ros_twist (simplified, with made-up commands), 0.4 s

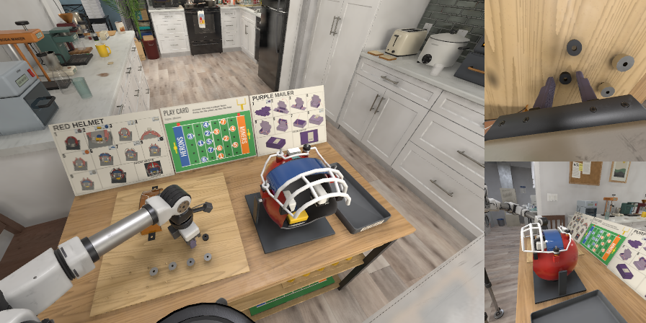R 623 -12 27, 0 1 -100, -96 -29 0, 41. Base. Head -25 43. Camera 245 -36 701, 66 -31 -68, -43 -90 0

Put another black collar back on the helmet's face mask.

twist: {linear: {x: 0.000, y: 0.000, z: -0.005}, angular: {x: 0.00, y: 0.00, z: 0.00}}
gripper: {position: 0.001}
cmd_vel: {linear: {x: 0.000, y: 0.000}, angular: {z: 0.000}}
head: {pan: 0.00, tilt: 0.00}
